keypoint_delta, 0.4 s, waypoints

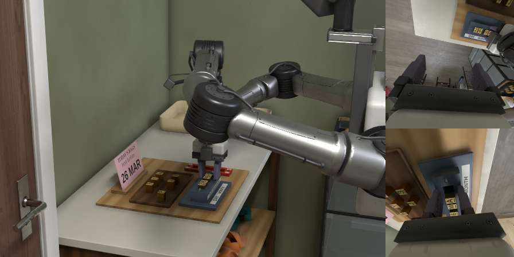R 59 745 1768, 0 100 0, 96 0 -29, 34. L 44 518 1574, 0 100 0, 27 0 96, 94. Camera 815, 0 32 95, 100 -1 0

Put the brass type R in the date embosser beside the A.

R496482501
